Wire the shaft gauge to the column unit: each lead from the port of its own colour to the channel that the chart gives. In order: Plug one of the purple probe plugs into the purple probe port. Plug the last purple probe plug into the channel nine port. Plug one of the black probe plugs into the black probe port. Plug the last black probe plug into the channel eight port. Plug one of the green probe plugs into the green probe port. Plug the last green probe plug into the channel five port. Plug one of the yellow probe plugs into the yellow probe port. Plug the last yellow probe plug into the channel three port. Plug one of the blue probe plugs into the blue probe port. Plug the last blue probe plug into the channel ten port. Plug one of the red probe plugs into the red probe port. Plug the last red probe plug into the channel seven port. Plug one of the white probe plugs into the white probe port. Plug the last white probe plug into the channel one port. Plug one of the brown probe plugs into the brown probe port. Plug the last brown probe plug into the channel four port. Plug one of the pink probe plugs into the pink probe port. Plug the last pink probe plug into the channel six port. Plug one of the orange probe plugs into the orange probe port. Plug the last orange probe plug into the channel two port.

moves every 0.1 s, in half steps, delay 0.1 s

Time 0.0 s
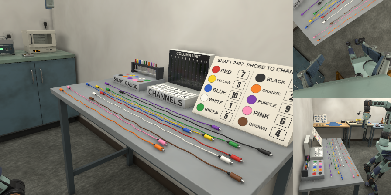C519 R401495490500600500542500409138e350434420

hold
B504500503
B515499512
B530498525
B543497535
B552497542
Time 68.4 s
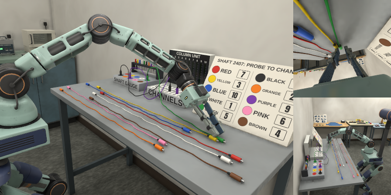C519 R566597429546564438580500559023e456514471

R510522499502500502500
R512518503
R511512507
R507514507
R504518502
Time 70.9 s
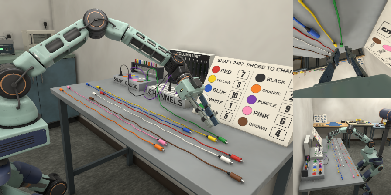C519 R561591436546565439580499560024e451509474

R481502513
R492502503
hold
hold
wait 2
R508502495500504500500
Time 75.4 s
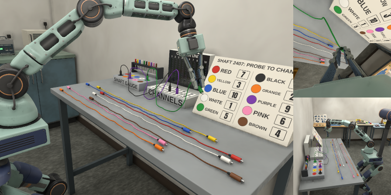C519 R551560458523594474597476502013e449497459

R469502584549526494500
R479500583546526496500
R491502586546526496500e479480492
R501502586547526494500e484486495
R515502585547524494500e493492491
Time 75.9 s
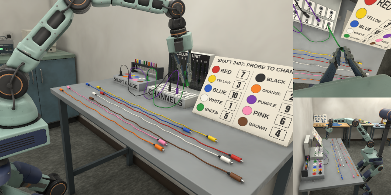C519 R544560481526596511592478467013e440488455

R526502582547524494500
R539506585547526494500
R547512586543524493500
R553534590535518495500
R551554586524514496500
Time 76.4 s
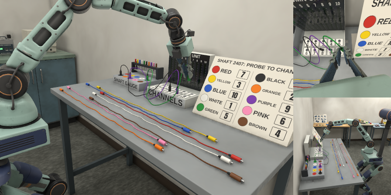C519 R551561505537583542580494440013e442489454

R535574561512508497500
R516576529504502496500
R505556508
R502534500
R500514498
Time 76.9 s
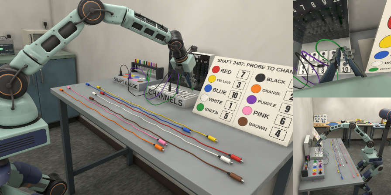C519 R559578519542577549576501435013e451499458

hold
hold
hold
hold
R502500500504500504500
R502500500507500511500
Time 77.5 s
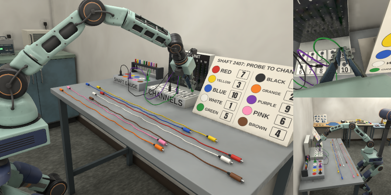C519 R559579518541577549576501435013e451499458

R502500500509500513500
R502500500509498511500
R502504498
R502510498
R498514502
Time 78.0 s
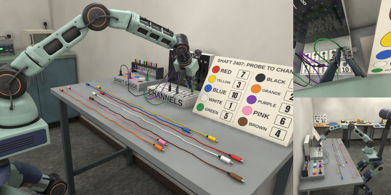C519 R560580518535577554576511436013e455503456

R498518500
R498524500500500502500
R498534498
R498538498496500504500
R496540498
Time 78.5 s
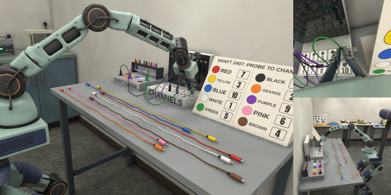C519 R560583518536576555576511436013e456504455

R496536498496500506500
hold
hold
R498524498
R498512500498500506500
R498504500
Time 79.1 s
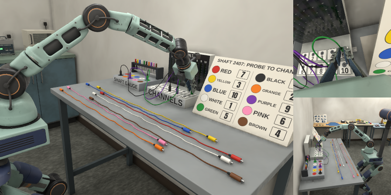C519 R560583518536576554576511435013e456504455

R498498500500500502500
hold
R498498500500500500511
hold
hold
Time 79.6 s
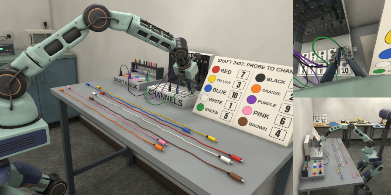C519 R560583518535576554575511435013e456503455

hold
R500496498
R495480490
R483460481500500502500
R462434473500502504500
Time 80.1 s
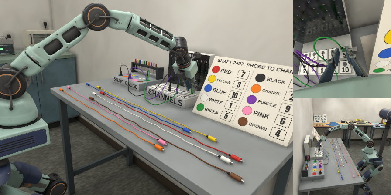C519 R559580517535577554575511435024e453500454

R440418471500504506500
R413418481499512518500
R396434496498520530500
R395458510497528538500
R398472518499532544500
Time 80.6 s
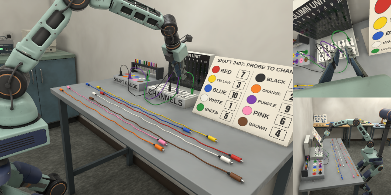C519 R540562512530581551567519429024e438485452

R402484524498532546500
R405490529496530546500
R405496535496532548500
R409500539496532546500
R410502541496532546500
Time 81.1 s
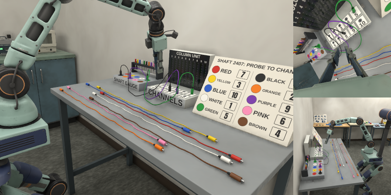C519 R514557518509590543530539413024e428480457

R410506543498532546500e492504525
R414510547499530544500
R416512549499530544500
R418514552498532546500
R420516552498532546500
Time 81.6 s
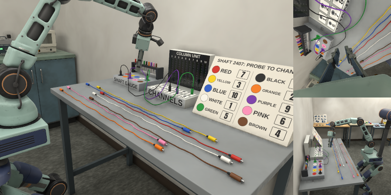C519 R489559530483589542486540409024e425480462

R418518552499532544500
R418518552499532544500
R418516552499532544500
R420520550499530544500
R413530555499530544500
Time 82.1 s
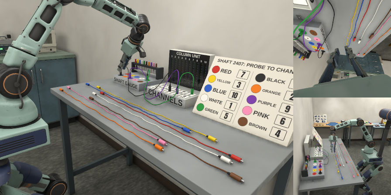C519 R464564546460577550442520421024e424482467

R413544559499528540500
R417560560500522528500
R425574558501516518500
R442578550499508510500
R461576535
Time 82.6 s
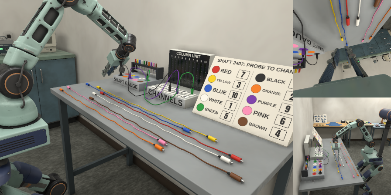C519 R444577560451565558424501435024e423484472

R478554522e506522529
R491528511e501512518
R498510504
hold
hold
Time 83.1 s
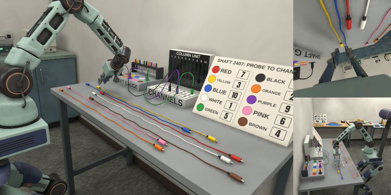C519 R438590566450564558424499435024e425489478

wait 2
R493506509
R486516521500498500500
R479528532
R479536536500498498500
R482532529
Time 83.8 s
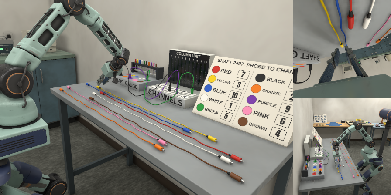C519 R435593570450564558424499435024e425491481

R491520513
R500510506
R504504504
R504504502
R502506500
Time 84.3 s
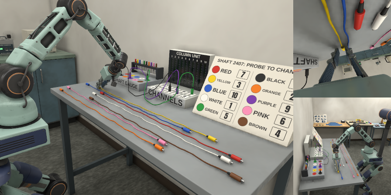C519 R433598574450564558425500434024e426495485

R500508500
R500506500
hold
hold
R500504500500500500490
R500504500500500500490
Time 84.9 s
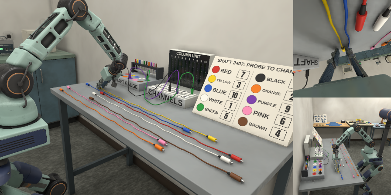C519 R433599574450564558425500434024e426496485

R500504500500500500490
R500504500500500500483
hold
hold
hold
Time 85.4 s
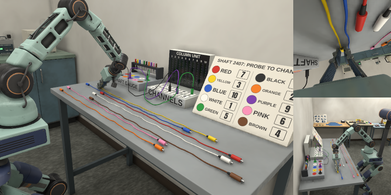C519 R433599574449564558425500434013e427496485

hold
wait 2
R506484502
R509460507498498498500
R515426513499492490500
R519406520499486482500
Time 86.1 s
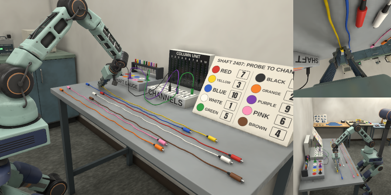C519 R434595575450565557425500434013e426494484

R519410520498478472500
R521428520499472462500
R520444522499468458500
R520452522499468458500
R522458524499470458500
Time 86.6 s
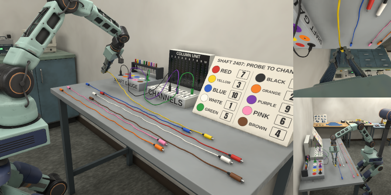C519 R440574580459579547444519419013e417489484

R526460528499470458500
R530466530497470458500
R532472531497468458500
R534476531499468458500
R536482533500468456500
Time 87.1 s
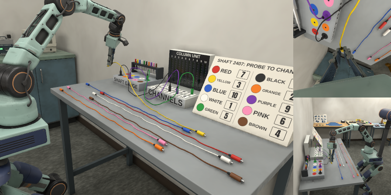C519 R447564588482591536481533407013e412492490

R535488535499470458500
R535492535499470458500
R537496535499470458500
R537498535499468458500
R539502535499468458500
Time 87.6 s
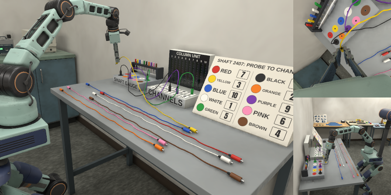C519 R458560597509594534523531408013e409498497

R539504535500470456500
R537510533500470456500
R539516533499468458500
R547530538499468458500
R549548540501472462500
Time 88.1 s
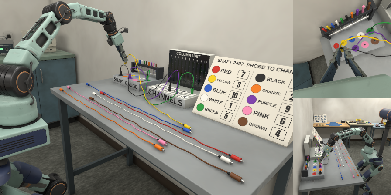C519 R470563608537584541562511422013e404502502

R536568531500482474500
R521572516
R508554505502498498500
R502532500
R498512498500500500500
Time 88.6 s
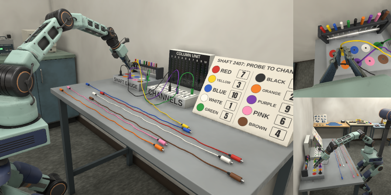C519 R476578614545577545571500430013e404508506

hold
R500500500
hold
hold
hold
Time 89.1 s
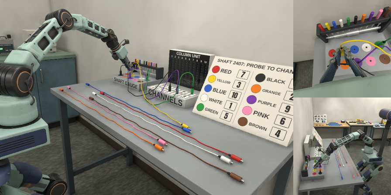C519 R476580613545577545571500430013e404508506

R502502502
R502504502
R502508502
R500510500
R500514500
R500518500
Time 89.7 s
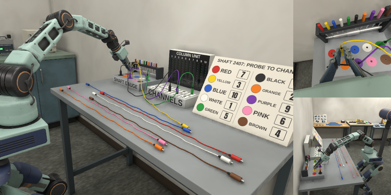C519 R476581614545577545571500430013e405509507

R500524500
R498532498498500502500
R498540498496500504500
R496544496
R498544496
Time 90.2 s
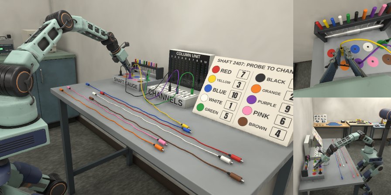C519 R477583614545576547571501430013e404510507

hold
R498534496492502505500
hold
hold
R500520498496500504500
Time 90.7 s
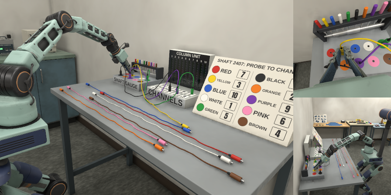C519 R476584614546576547571501430013e404510507

R500508498
R500502498496500502500
R500498498
hold
R500498498500500500511
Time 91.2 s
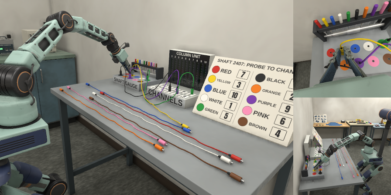C519 R476584614545577546571500430013e404510507

hold
hold
hold
R498496500
R493482493
